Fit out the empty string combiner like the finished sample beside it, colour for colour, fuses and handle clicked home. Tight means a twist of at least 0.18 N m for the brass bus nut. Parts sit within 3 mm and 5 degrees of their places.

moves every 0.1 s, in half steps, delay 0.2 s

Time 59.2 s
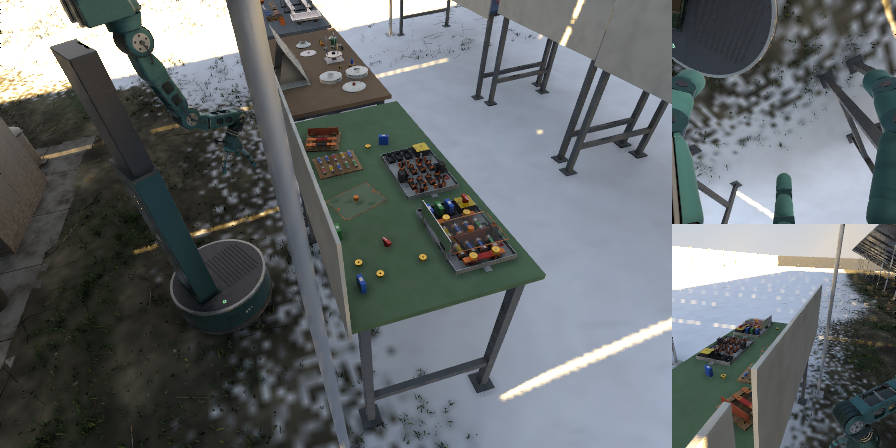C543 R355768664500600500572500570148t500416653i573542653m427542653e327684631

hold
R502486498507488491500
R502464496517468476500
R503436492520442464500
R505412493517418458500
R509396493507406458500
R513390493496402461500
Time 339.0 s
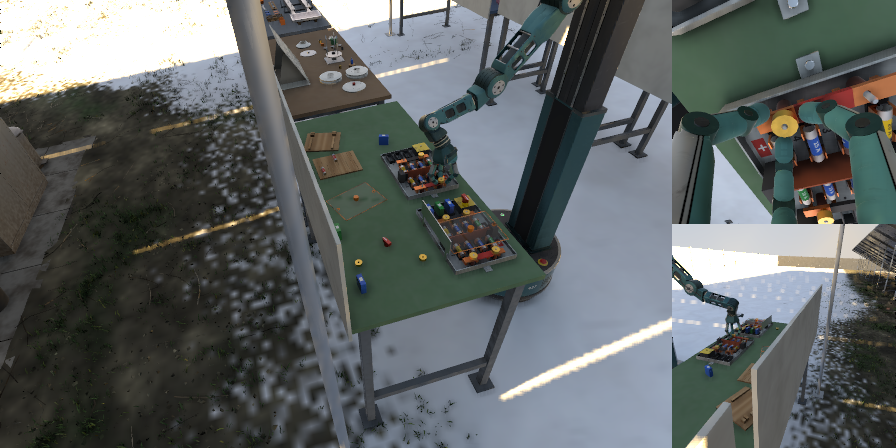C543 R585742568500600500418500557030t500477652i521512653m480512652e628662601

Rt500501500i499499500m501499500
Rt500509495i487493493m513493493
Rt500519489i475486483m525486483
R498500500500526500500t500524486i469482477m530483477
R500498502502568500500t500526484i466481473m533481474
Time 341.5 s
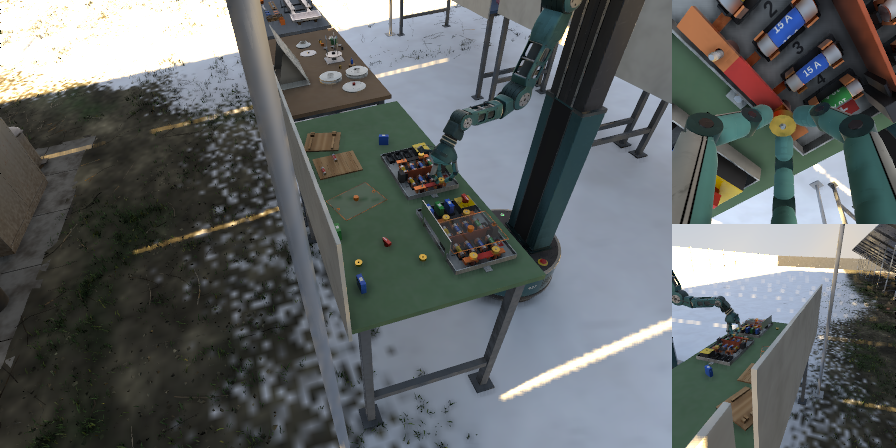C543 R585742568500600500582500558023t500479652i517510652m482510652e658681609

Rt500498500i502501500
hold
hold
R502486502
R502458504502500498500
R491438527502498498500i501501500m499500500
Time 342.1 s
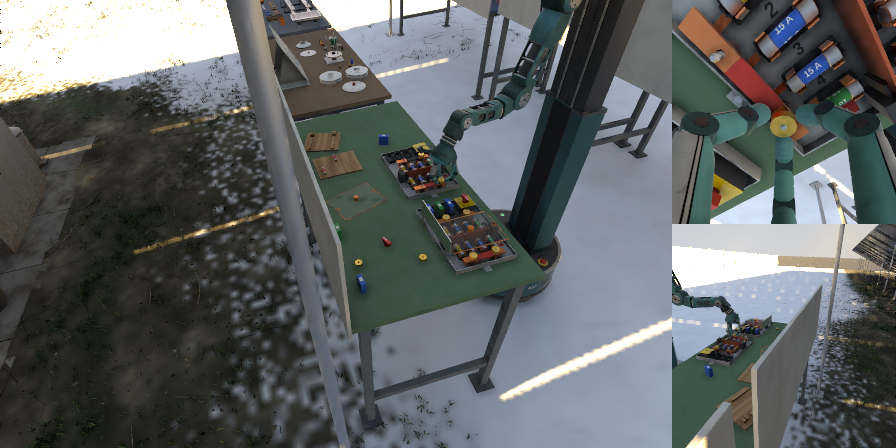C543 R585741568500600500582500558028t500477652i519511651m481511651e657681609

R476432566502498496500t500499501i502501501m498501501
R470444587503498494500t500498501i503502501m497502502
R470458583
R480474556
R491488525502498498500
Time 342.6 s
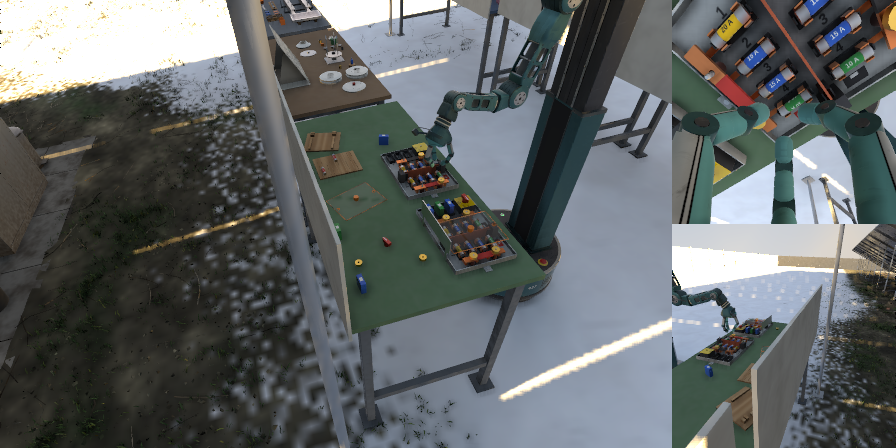C543 R581727581502600502581497559032t500475652i521512652m479512652e655680612

hold
hold
hold
hold
hold
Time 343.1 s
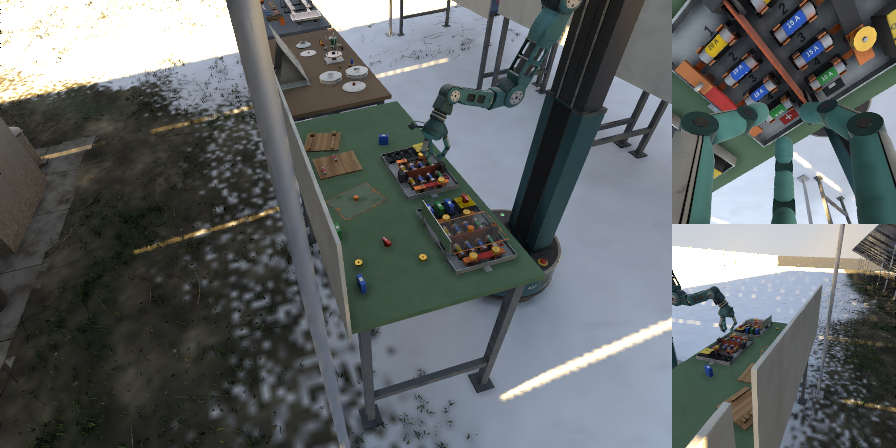C543 R579725586503600503580496560034t500475653i522513652m478513653e653680614

B500500506
R500500500 B501500517
B502500532
R500500498 B502500544
R500500496 B502500555
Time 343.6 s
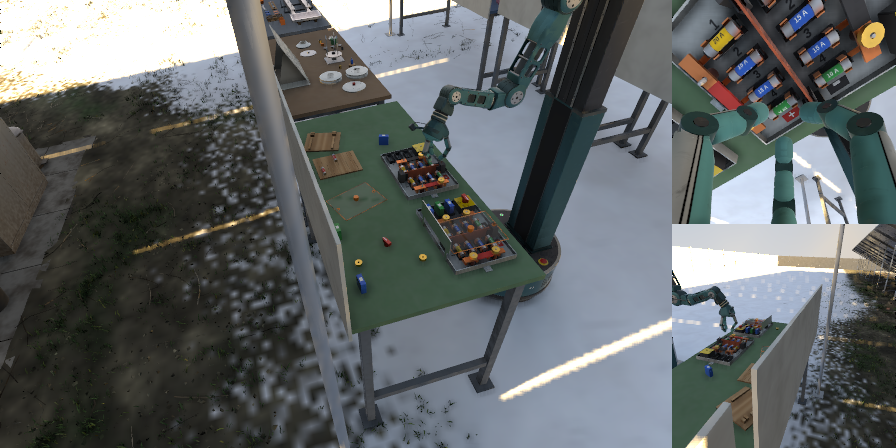C543 R580725583503600503578496562034t500475653i522513652m478513653e653680613

B503500563
B504500571
B504500576
R500500498 B503500580
B503500581
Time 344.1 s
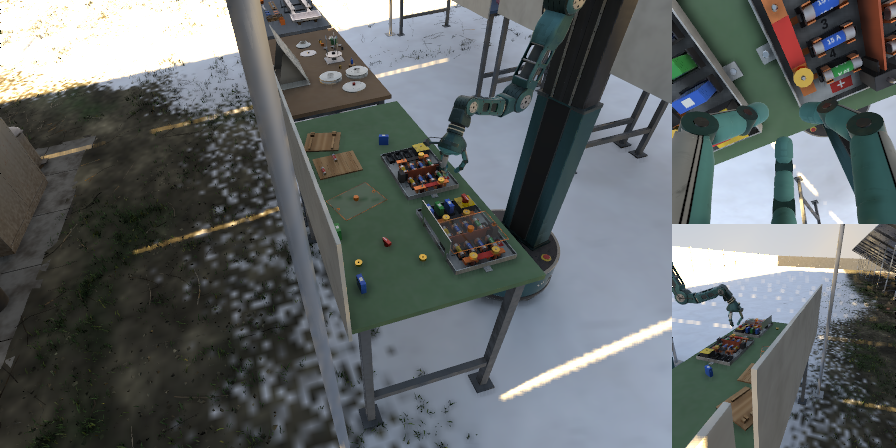C543 R591725557502600504563496577034t500475653i522513652m478513653e656680603

B504500580
B504500577
B504500572
B503500565
R500500502 B503500556
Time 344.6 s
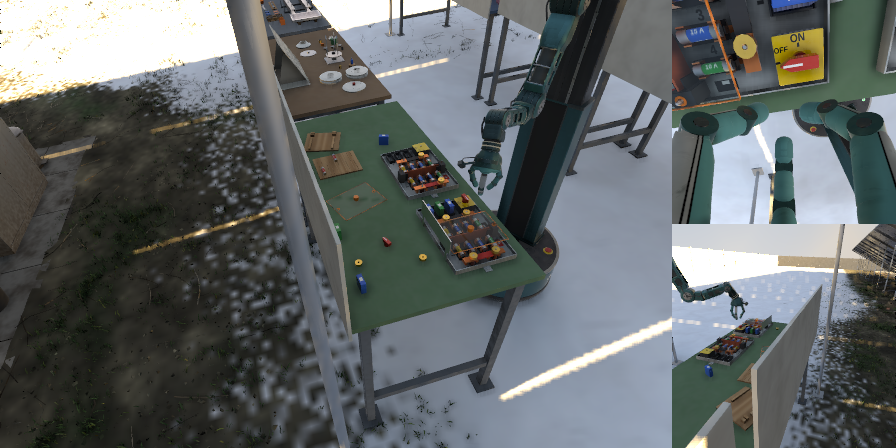C543 R614725527501600504539495592034t500475653i522513652m478513653e663680590

B502500545
R500500502 B502500533
R498500502 B501500521
hold
R496500502 B507500502
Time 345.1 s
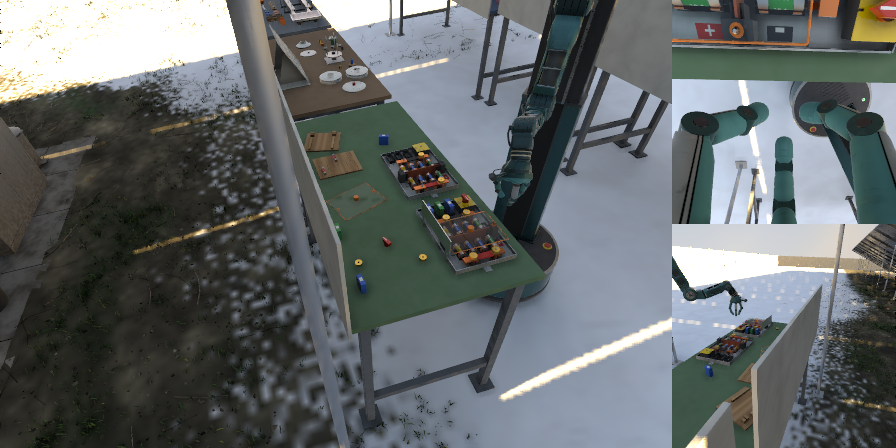C543 R632725513500600505523495597034t500475653i522513652m478513653e670680582

B519500502
B532500506
B544500509
B553501512
B561501513
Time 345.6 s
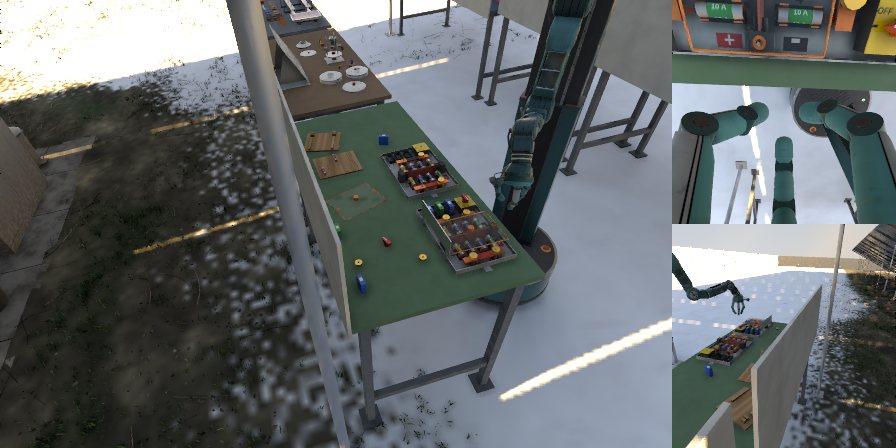C543 R628724506500600504521496598034t500475653i522513652m478513653e667680576

B565501513
B568501512
B566501513
B563501512
B558501511
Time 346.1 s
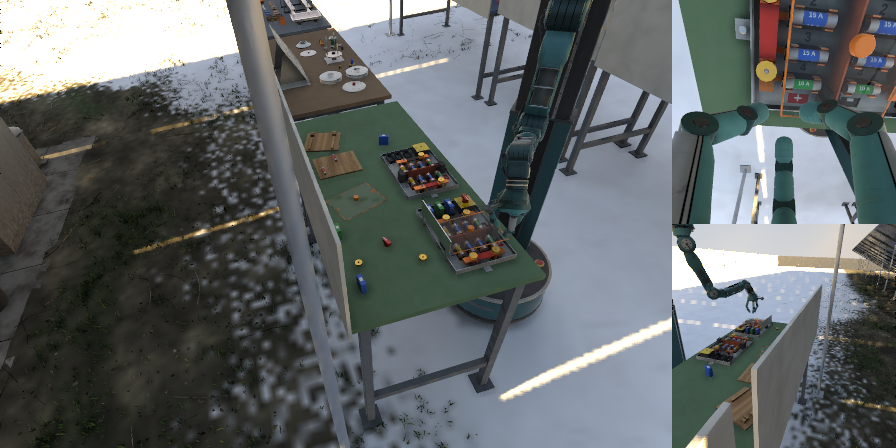C543 R615725475500600504516496599034t500475653i522513652m478513653e651680549

B550501509
B539500507
B527500504
B514500503
hold
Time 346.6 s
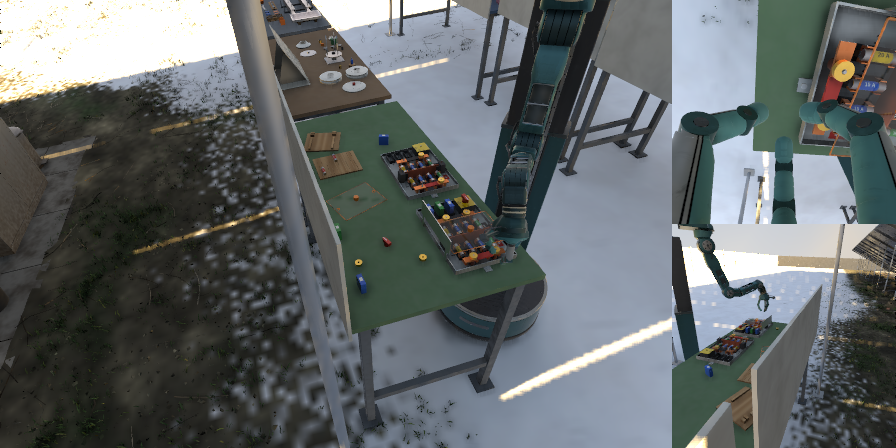C543 R605725450500600505513495599034t500475653i522513652m478513653e638680524

hold
hold
hold
hold
hold
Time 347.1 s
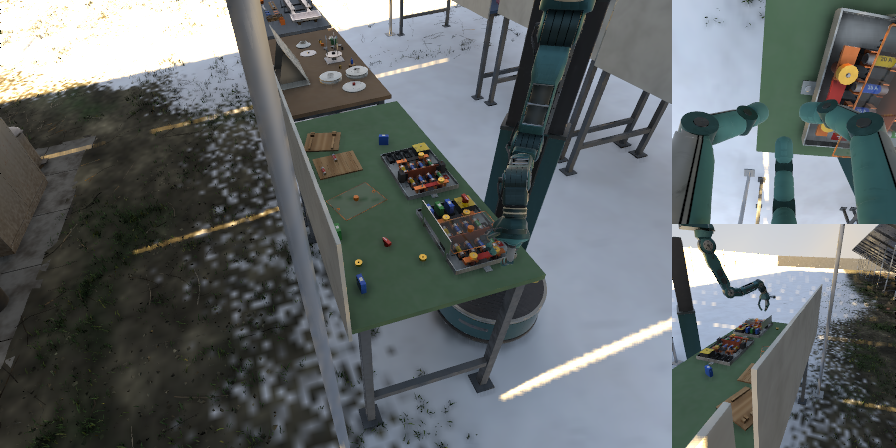C543 R605725449500600504513496599034t500475653i522513652m478513653e637680521

R500500500
hold
hold
hold
R477480509
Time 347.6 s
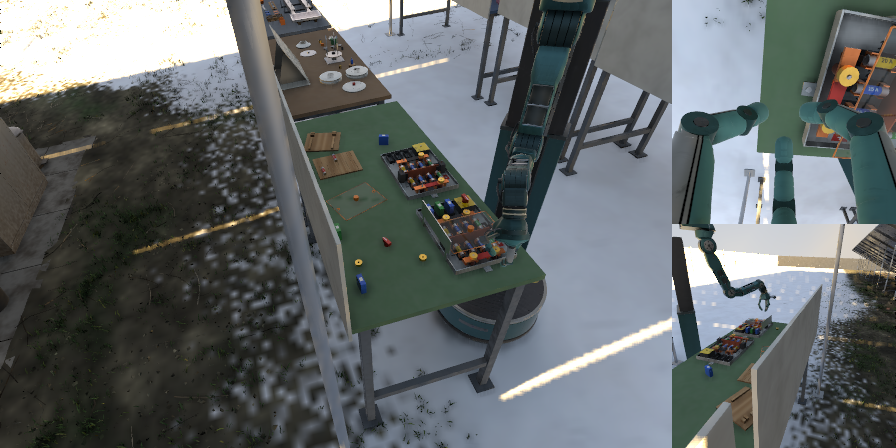C543 R605725449500600504513496599034t500475653i522513652m478513653e637680521

R451462523502498500500
R413464540504498498500
R385478555506496499500
R368490564506496499500
R368500564506494499500
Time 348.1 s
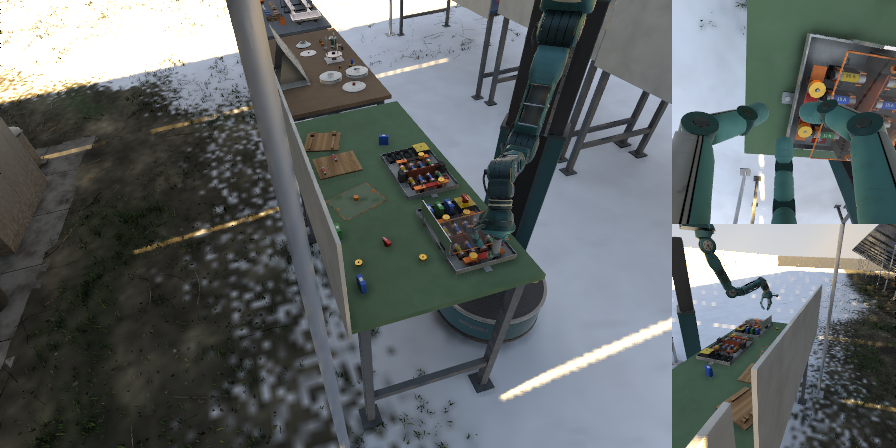C543 R592719455500600506511494599034t500475653i522513652m478513653e632679521

R370516562506494499500
R379534559506494501500
R402570547506494501500
R428598534506496501500
R460600520
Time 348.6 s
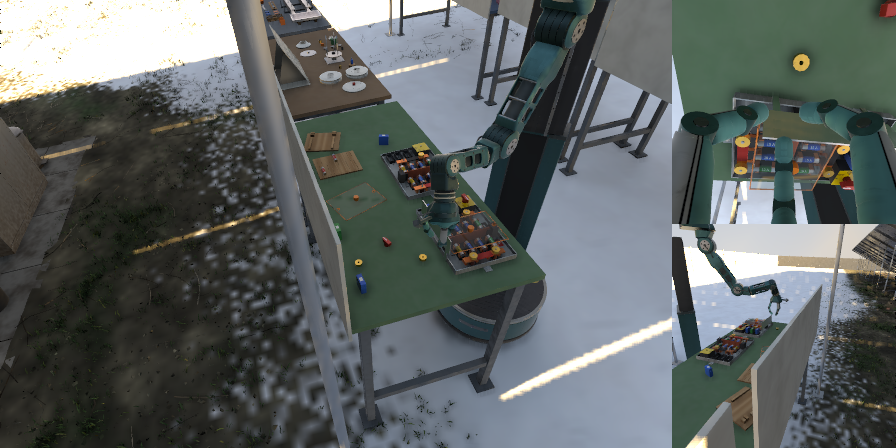C543 R559723471501599511506488599034t500475653i522513652m478513653e614672521

R483580508502498502500
R498548502
hold
hold
hold
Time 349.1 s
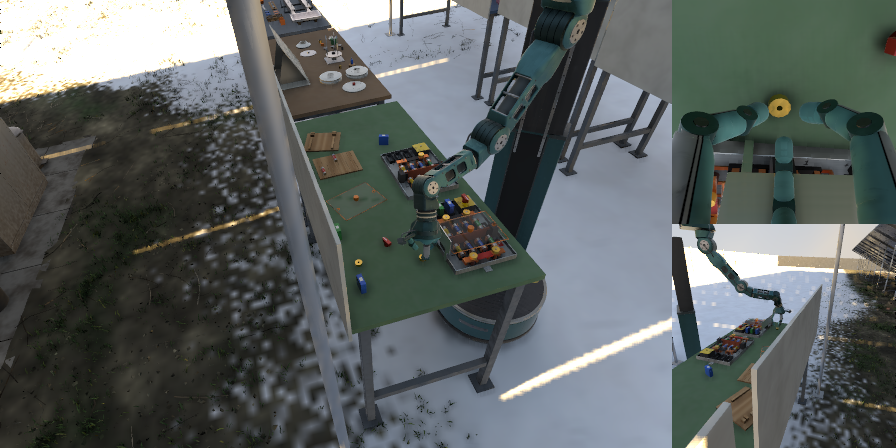C543 R552742475501599514504486599034t500475653i522513652m478513653e605666519

R502518498
R502534498
R502540498
R502532500
R500518500
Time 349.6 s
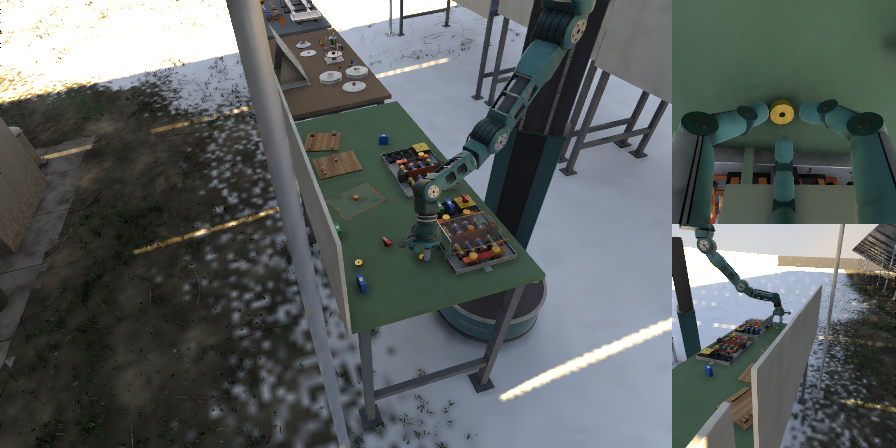C543 R552747475501599514504486599034t500475653i522513652m478513653e605665519

hold
hold
hold
R500502500t500505500i496498500m505497500
hold
Rt500505500i496498500m505497500
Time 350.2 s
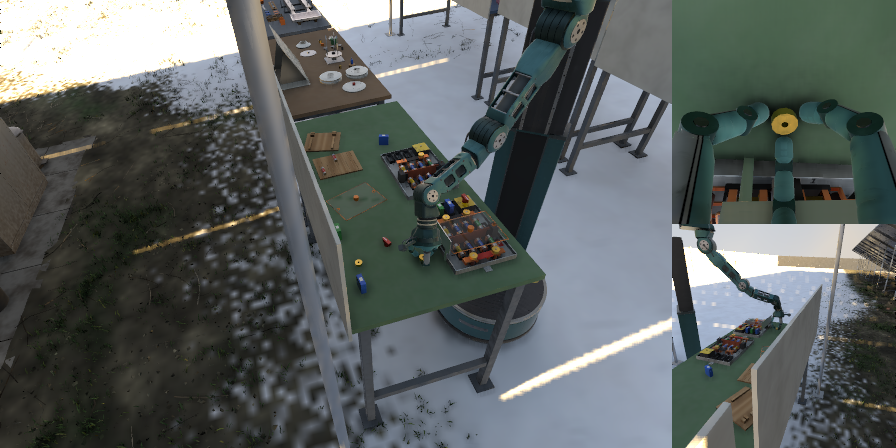C543 R552750475501599514504486599033t500475652i522513652m478513653e603663517

Rt500503500i496498500
Rt500502499i497498499m504498498
Rt500506497i491495496m510494495
Rt500511495i486492492m515491491
Rt500512494i485491491m516491491
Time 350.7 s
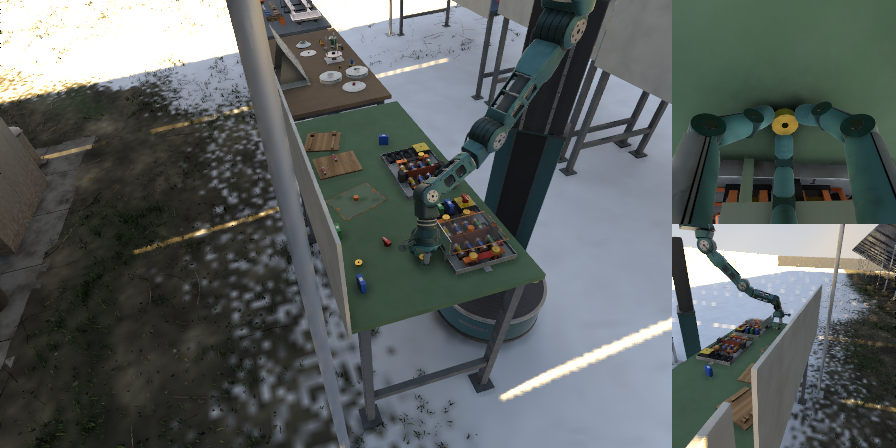C543 R552750475501599514504486599023t500481652i518510653m483510653e603663517

R500486498t500511495i486492492
R500460498m514492492
R500432502
R501414508
R501404530
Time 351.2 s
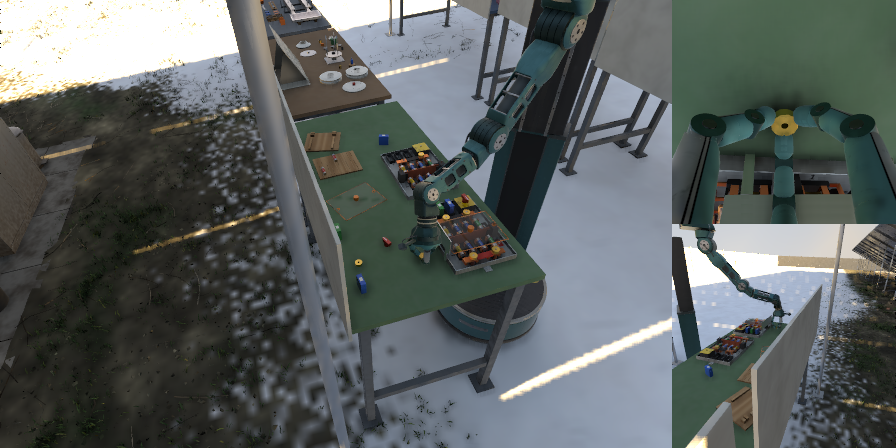C543 R552747474501599514504486599019t500482651i516509651m485509652e604665518

R499402562
R499420597
R500450625
R500478639
R500494643
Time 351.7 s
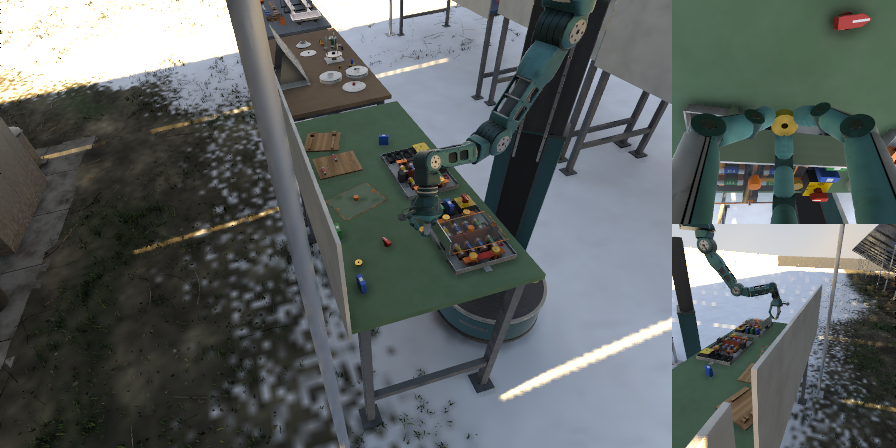C543 R552724486500599514504486599019t500482651i516509651m485509651e611672527

R500500641500480498500
R501502635502446498500
R502502623502426516500
R503504613501424544500
R507504599507426559500
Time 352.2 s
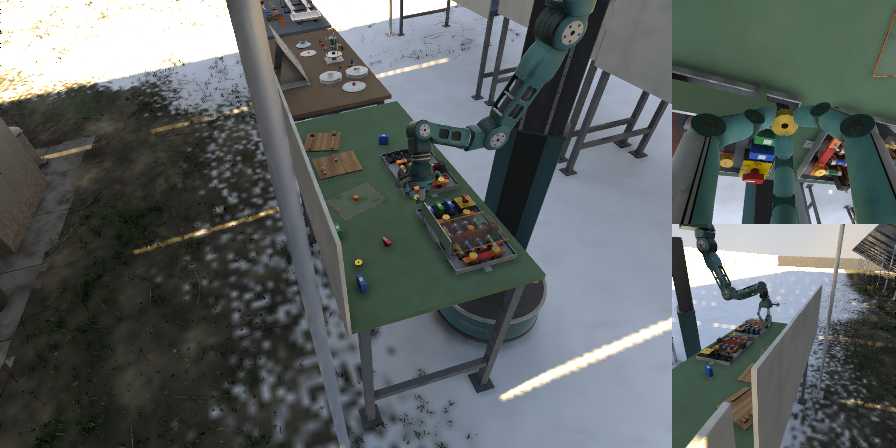C543 R553721522498599513488486598019t500482651i516509651m485509651e615677543

R510502586523424559500
R508500569539422551500
R503502559548420540500
R498504552555418528500
R498504550559418515500
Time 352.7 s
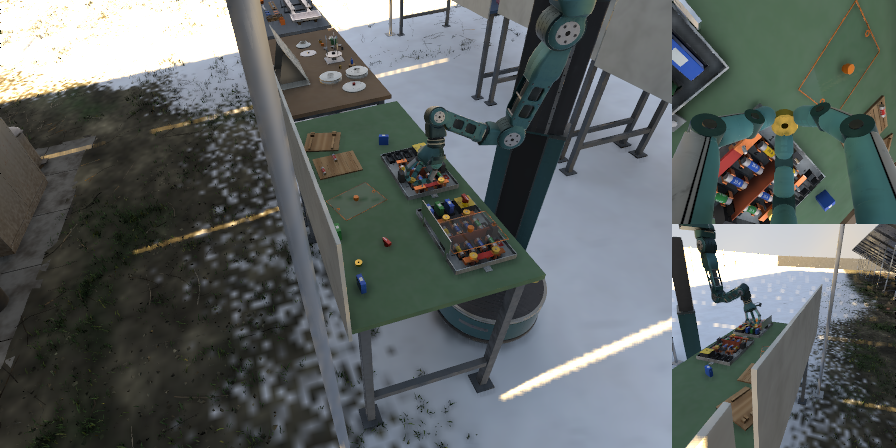C543 R553721546449585508440457567019t500482651i516509651m485509651e635684550

R499502548560418503500
R499500546559418493500
R497498546555418480500
R497498548552418468500
R494498554543420459500
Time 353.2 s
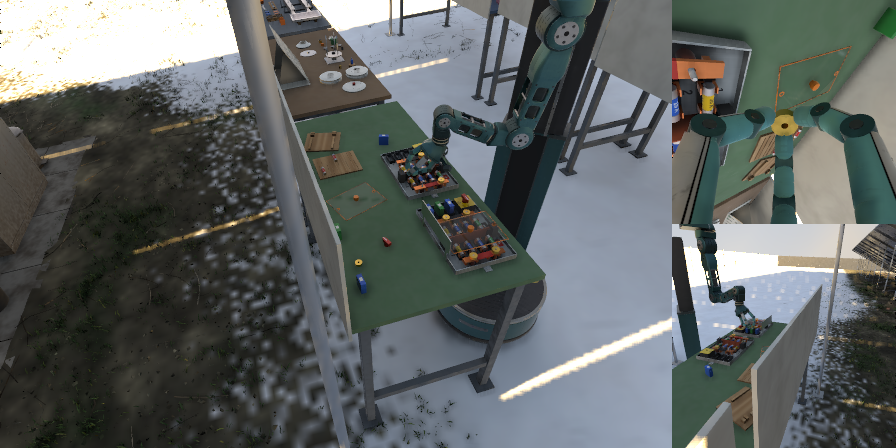C543 R553721559435576502425436485019t500482651i516509651m485509651e640685550

R493498560534420448500
R492498568521422442500t500511495i487491493m513491493
R492498574505424438500
R495498578498422449500
R497498578499410474500i487491493m513491493
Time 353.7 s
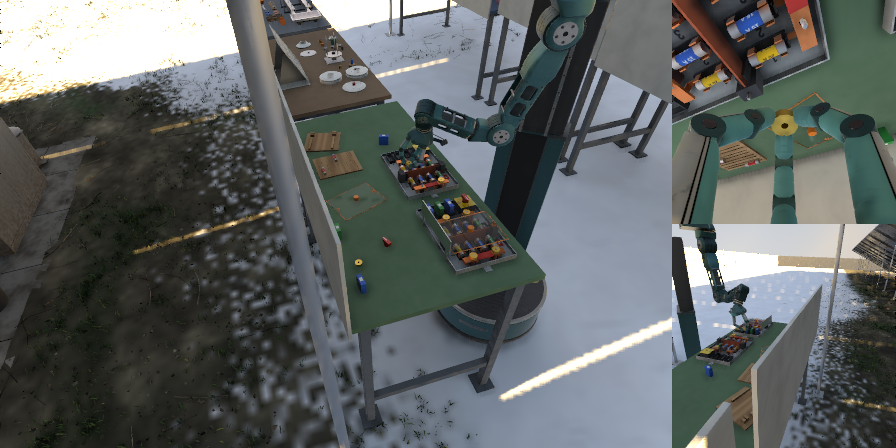C543 R553722574470595494445478419019t500482651i516509651m485509651e623681554

R501502577501402494500i487491493m513491493
R503504577500400502500i487491493m513491493
R503516579500400502500i487491493m513491493
R501532583502402502500i487491493m513491493
R498546572502414502500i487491493m513491493
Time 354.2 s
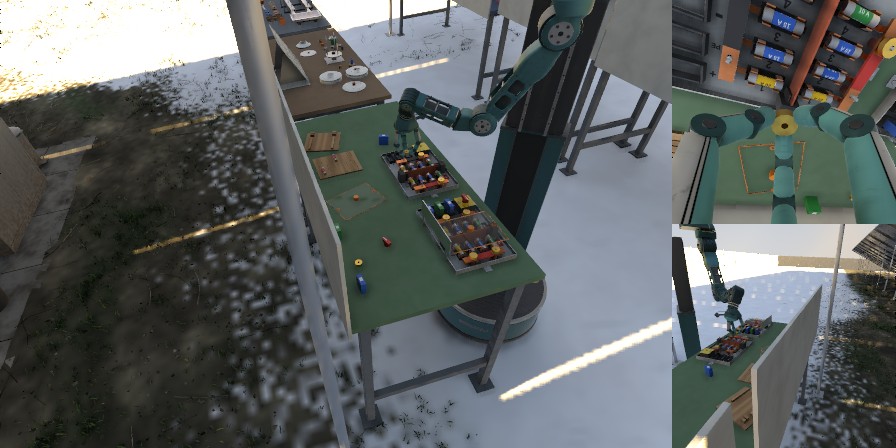C543 R553722594503599485516485402019t500482651i516509651m485509652e615676563

R497556546500432504500i487491493m513491493
R500548520500456504500i487491493m513491493
R502526504i487491493m513491493
Ri487491493m513491493
Ri487491493m513491493
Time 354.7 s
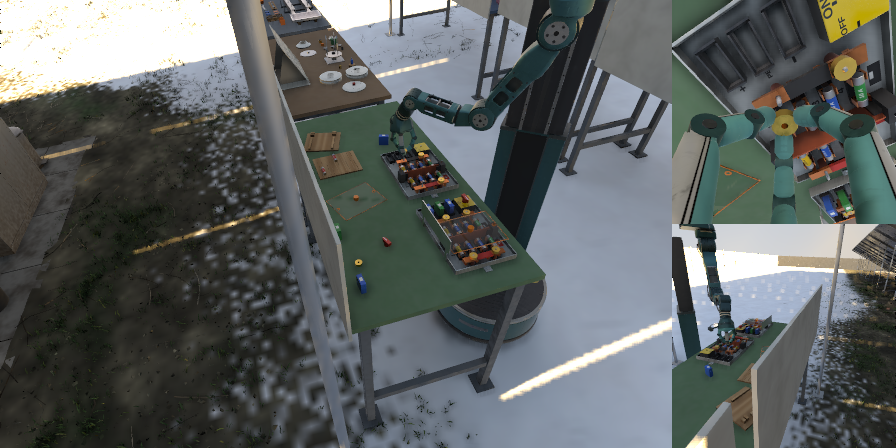C543 R553733610511599490574485434019t500482651i516509651m485509652e617676570

R500500498500500500500i487491493m513491493
Ri487491493m513491493
Ri487491493m513490493
R500504500502500502500i487491493m513490493
R500510498505500509500i487491493m513490493
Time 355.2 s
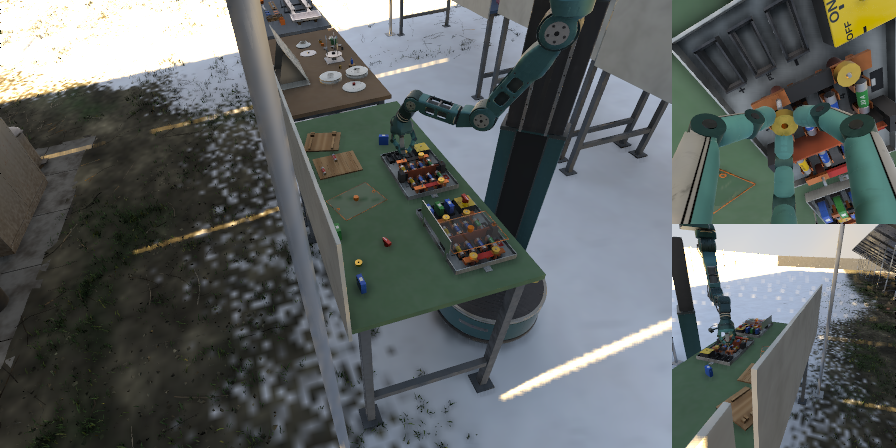C543 R553734610511599491575486435019t500482651i516509651m485509652e617676570

R500514498505500509500i487491493m513490493
R500514498i487491493m513490493
R498514500i487490493m513490493
R500516500i487490493m513490493
R498512502i487490492m513490492
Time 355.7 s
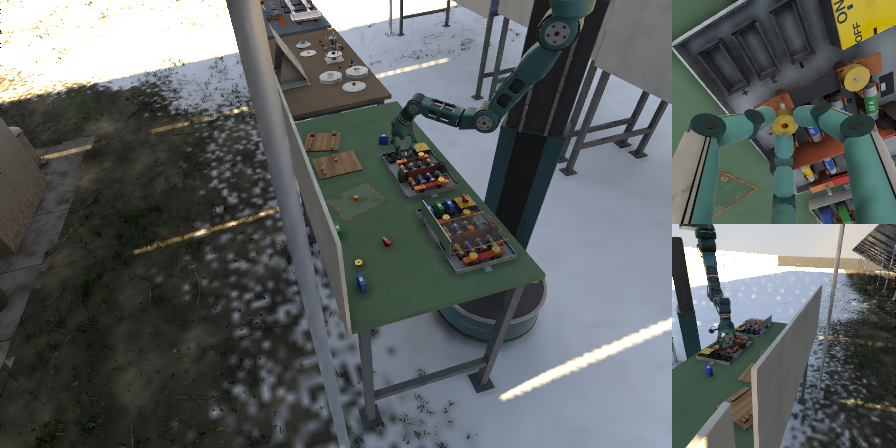C543 R553736610506600494575491435019t500482651i516509651m485509652e619678568

Ri487490492m513490492
Ri487490492m513490492
Ri487490493m513490493
Ri487490493m513490493
R500504500i487490493m513490493
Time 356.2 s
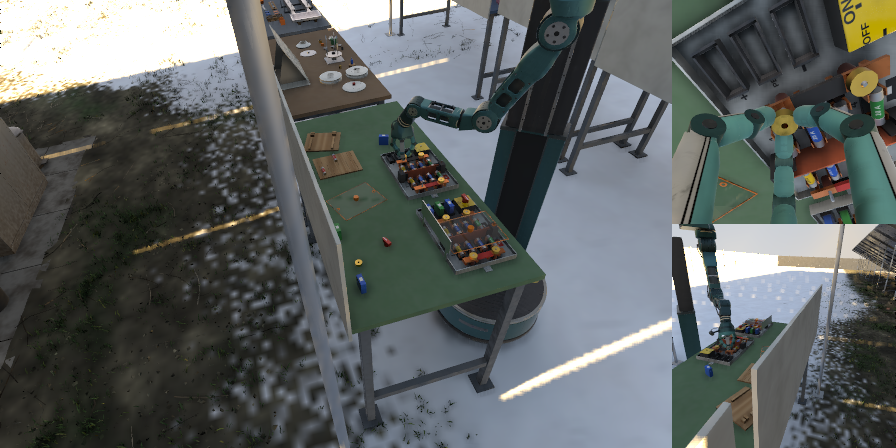C543 R553739610507600493575491435019t500482651i516509651m485509652e619677568

R500512500i487490493m513490492
R502514500500524500500i487490493m513490492
R502508500500566500500i487490493m513490492
R502502498500600500500i487490492m513490492
R502502500500616500500i487490492m513490492
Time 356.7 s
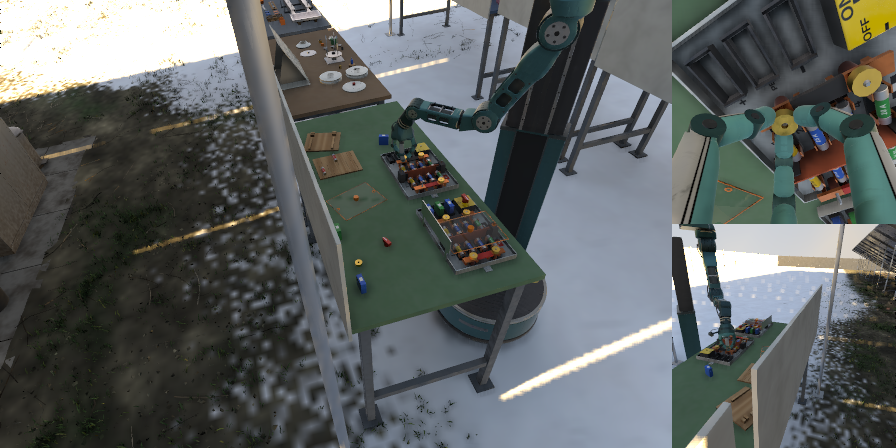C543 R553741610506600493567491426019t500482651i516509651m485509652e619677568

R502502498500620500500i487490492m513490492
R502500498500620498500i488490493m513490493
R500500498500620498500i488490493m513490492
R500502498500620500500i488490493m513490492
R500500498500622500500i488490493m513490492
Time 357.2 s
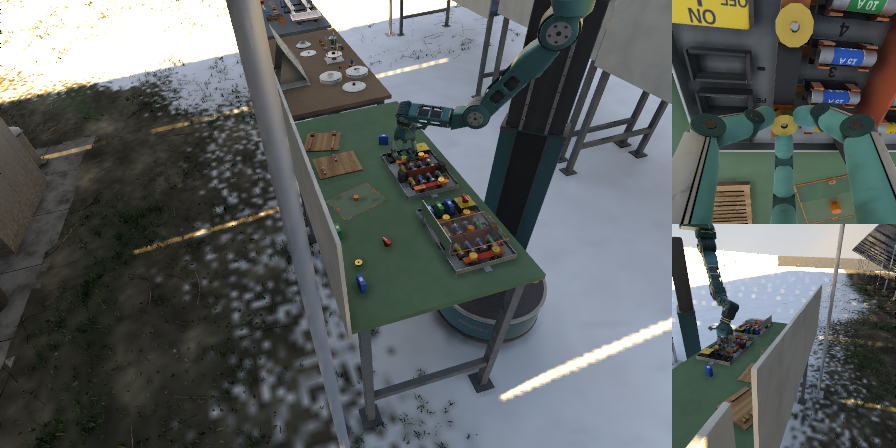C543 R553741610497600491482491402019t500482651i516509651m485509652e610673569

R500500498500620500500i488490493m512490492
R500500496500620500500i488490493m512490492
R498500496498620500500i488490493m513490492
R498500498498620500500i488490493m513489492
R498500498500620500500t500512494i488490493m513489492
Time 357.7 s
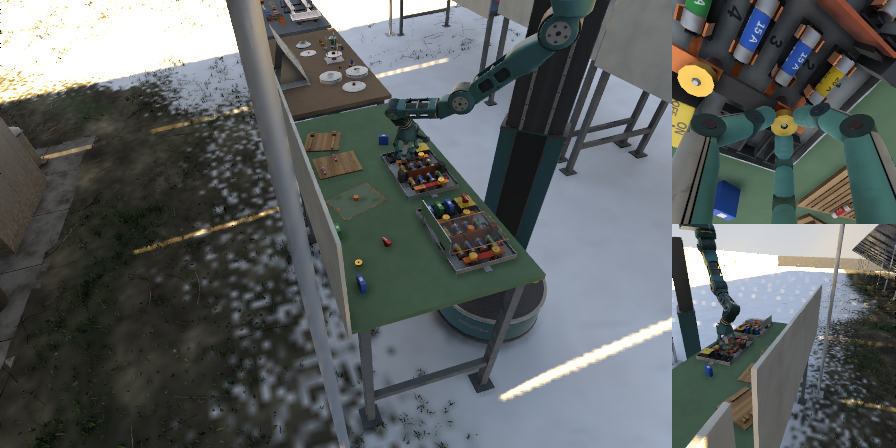C543 R553741610490600500403491479019t500482651i516509651m485509652e598662576

R498500498500620502500i488490493m513489492
R498500498500620502500i488490493m513489492
R496500498498620502500i488490493m513489492
R496500500498620500500i488490493m513489492
R496500500500620502500i488490493m513489492
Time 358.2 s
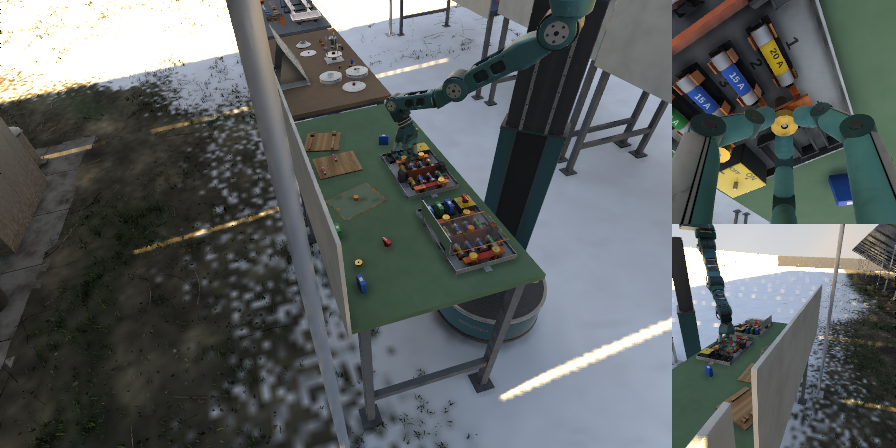C543 R553741610495600508436490576019t500482651i516509651m485509652e595654585

R496502500500620502500i488490493m513489492
R496500500500620502500i488490493m513489492
R498500500500618500500i488490493m513489492
R498502502500618500500t500511495i488490493m513489492
R498502502500620502500i488490493m513489492
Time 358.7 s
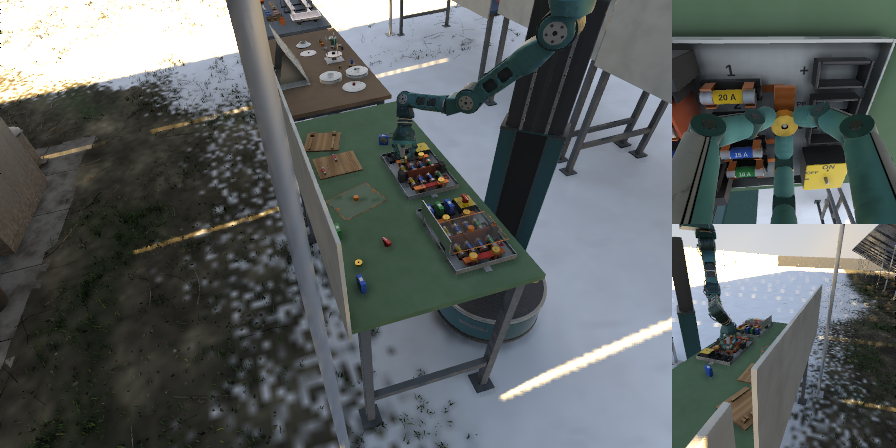C543 R553741609504600509536490593019t500482651i516509651m484509652e607665583

R498500500502620502500i488490493m513489492
R500502500502620500500i488490493m513488492
R500502502500618500500i488490493m513489492
R500502502500616500500i488490493m513489493
R500502500502598500500i488490493m513488492
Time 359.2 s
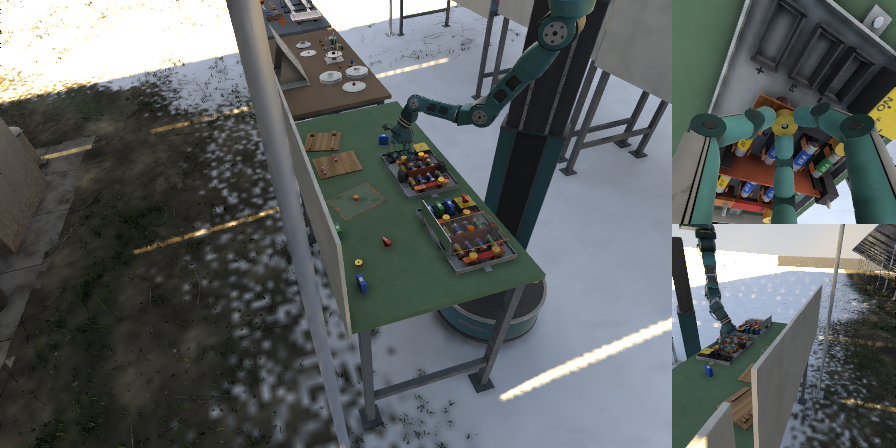C543 R553741610509600500599491513019t500482651i516509651m485509652e618675574

R500500500502556502500i488490493m513488492
R500500500500520500500i488490493m513488492
Ri488490493m512489493
R498502500500500500500i488490493m512488492
Ri488490493m513488492
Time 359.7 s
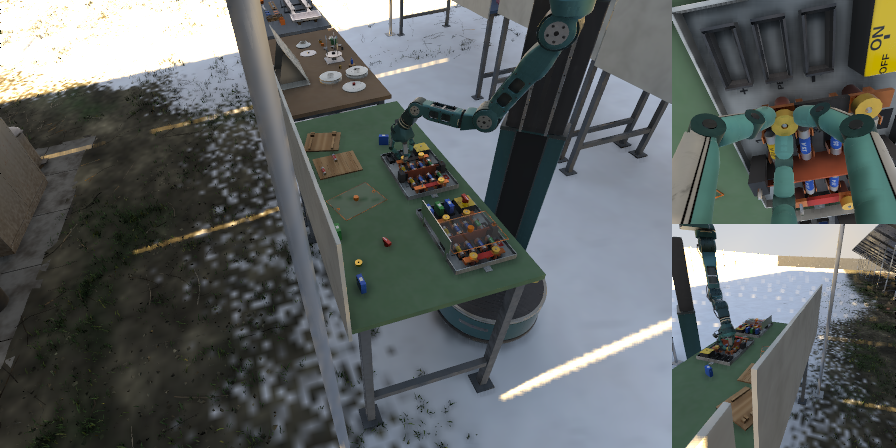C543 R553741610508600496590491458019t500482651i516509651m485509652e620678569

Ri488490493m513488492
R500498500500494500500t500507497i492494496m508493496
R500494500500480500500t500501499i499499499m501499499
R500490500500456498500t500499500i501500500m499500500
R500492498500422498500t500499500i501501500m499501500
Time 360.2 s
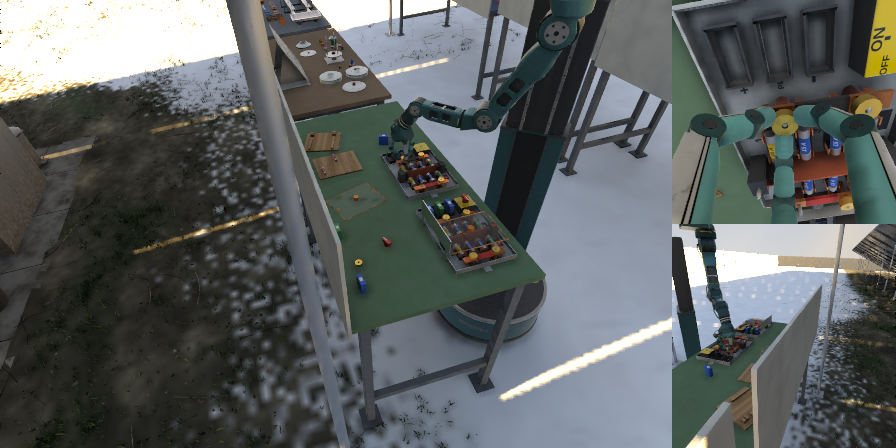C543 R553741610508600496591492460020t500482651i516510651m485509652e620677569

R500496498500398498500t500498500i501501500m499501500
R502500498498388500500t500498500i502501500m498501500
R500500500498386500500t500495500i504503500m495503500
R498500500500384500500t500495500m495503500
R500500500500384500500
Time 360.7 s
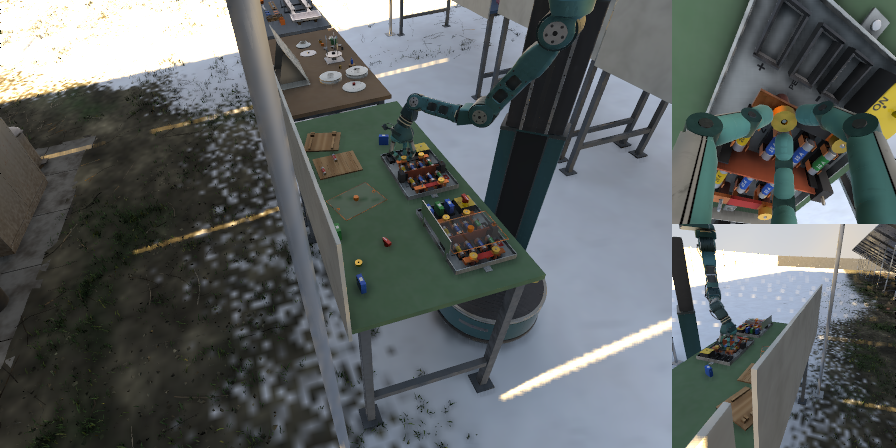C543 R553740609509600503592490537026t500479652i519511652m482510652e618675574

R502498500500384500500t500498501i502501501
R502498500500386500500m499501500
R500498500500386500500
R500500500500384500500t500499500
R500500500500384500500
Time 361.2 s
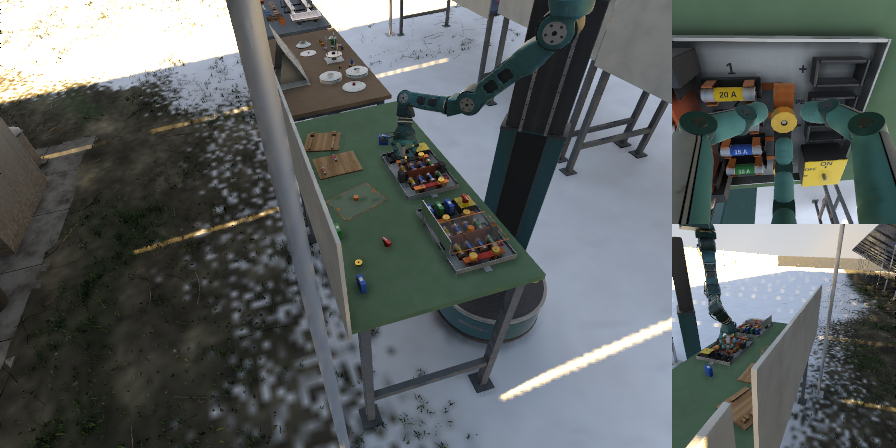C543 R553740609502599510515489598036t500474653i523513653m477513652e608667582

R500500498500386500500
R500498500500386500500
R500498500500384500500
R502498500502384500500
R502500500502386500500
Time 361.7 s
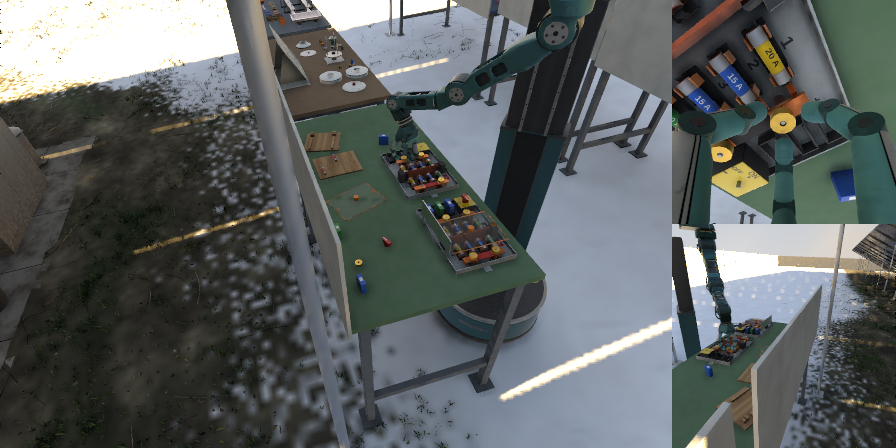C543 R553740610492599507424489564037t500473652i523513653m477513652e597657584

R502500500500386500500
R498500500500386500500
R500500500500386500500
R500500500500386500500
R500500500500384500500
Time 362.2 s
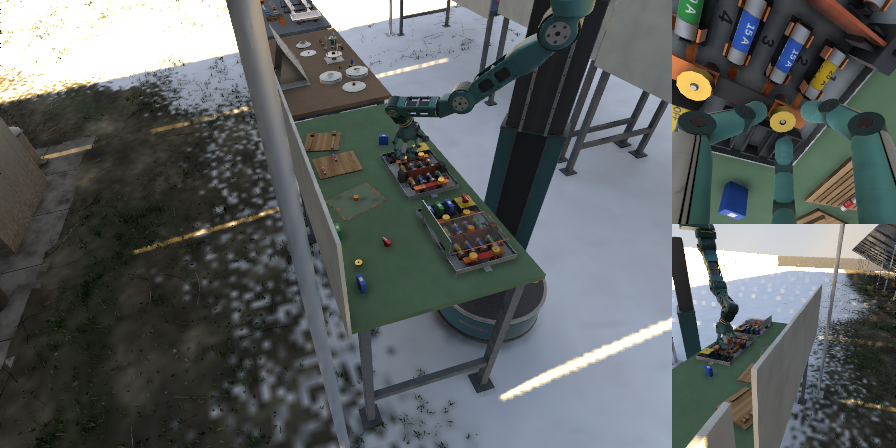C543 R553740610489599496406488468037t500473652i523513653m477513652e599662577

R500502500500384500500
R500504500500386500500
R500504500500386500500
R500506500500386500500
R500508500500402500500
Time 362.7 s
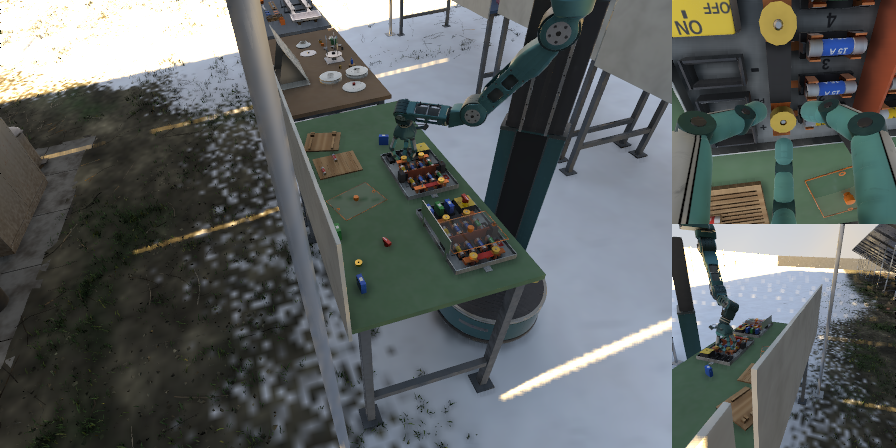C543 R553740610498599488480488403037t500473652i523513653m477513652e608671571

R500506500500444502500
hold
hold
hold
Rt500504500i496497500m503498500
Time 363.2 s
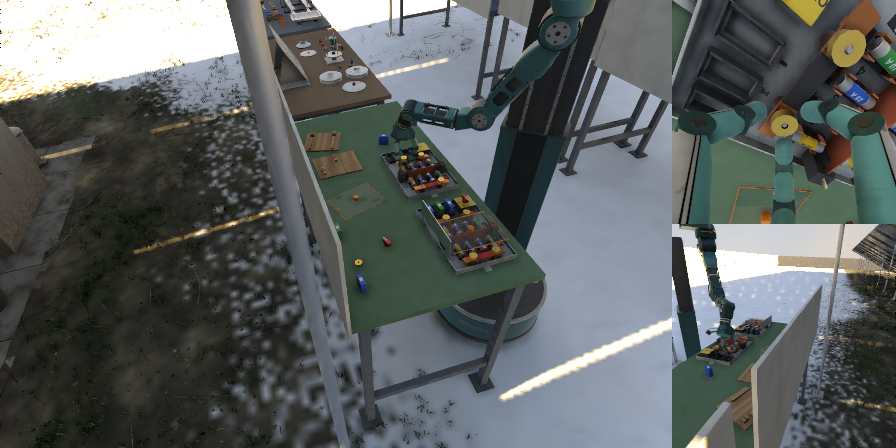C543 R553741610504599488534488407037t500473652i523513653m477513652e615675569

Rt500505500i495497500m504498500
Rt500505500i495497500m504498500
Rt500505500i495497500m504498500
Rt500504500m504498500
Rt500503499i495497498m504498499
Rt500506497i491495495m508496496
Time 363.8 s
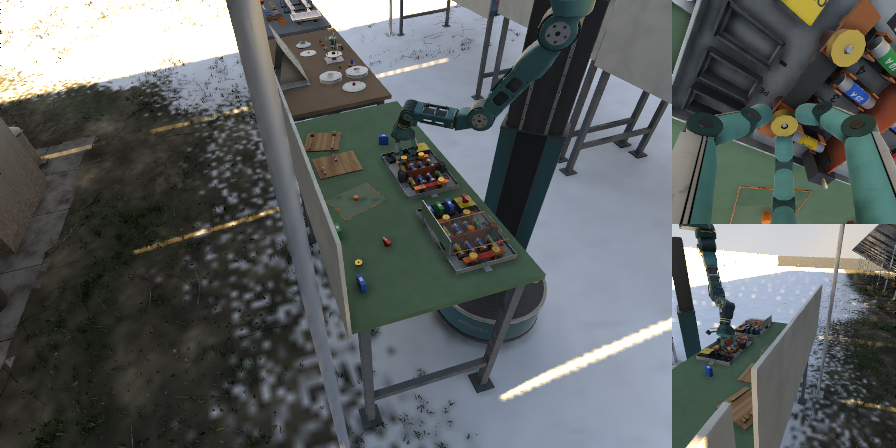C543 R553741610504599488534488407026t500479652i518510653m481511652e615675569

hold
R500498500500518500500t500507497i491495495m507496496
R502498500500562500500t500508496i489494494m508495495
R502498500500600500500m508495496
R502498500502616498500m509495495
R502496498502618498500t500509496i488493494m511494495
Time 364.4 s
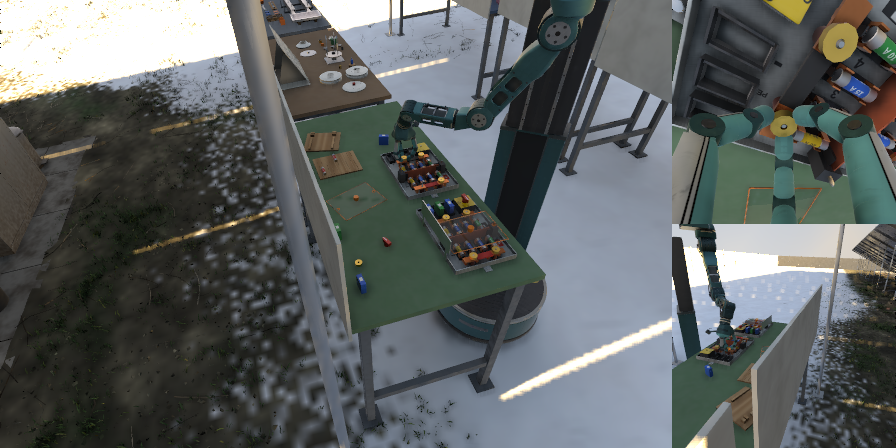C543 R553741610502599488516487402020t500481652i516509652m484509651e613675569

R502496498500618500500t500510495i486492492m513493493
R502498498500616500500t500511495m513492493
R500498498500616500500
R500496498500618500500
R500496498500618500500
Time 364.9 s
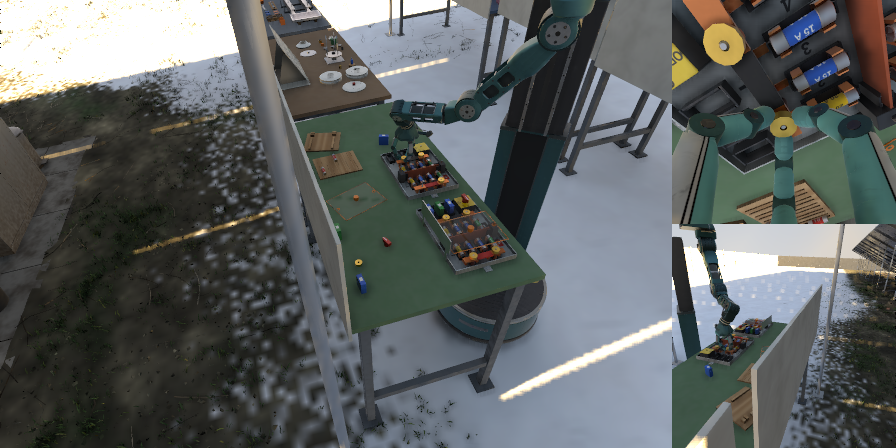C543 R553741610490599493424488437020t500481651i515509652m484509651e603667574

R500496498500618500500
R500496498500616502500
R500496498500616502500
R500496498500616502500
R500496500500618500500
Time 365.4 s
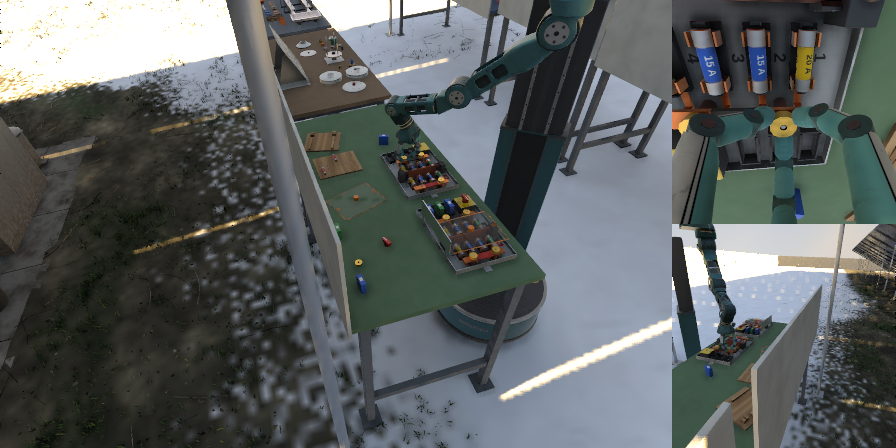C543 R553741610489599505407488535020t500481651i515509651m484509651e597658581

R500498500500616502500
R500498500500618502500
R500496500500618502500
R500496500500618502500m514491492
R498498500500618502500
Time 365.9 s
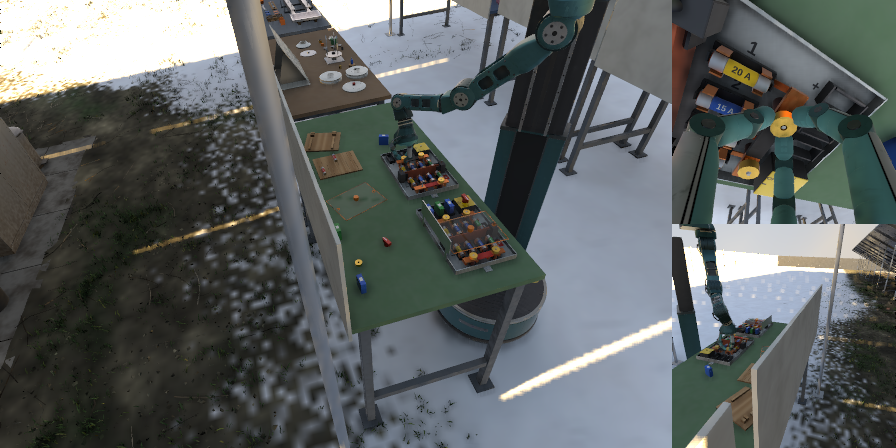C543 R553741610498599513483487598020t500482651i515509651m484509651e603663583

R500496500502618502500
R500496500502616502500
R500496500502616500500
R500496502502618500500
R500496502502618500500
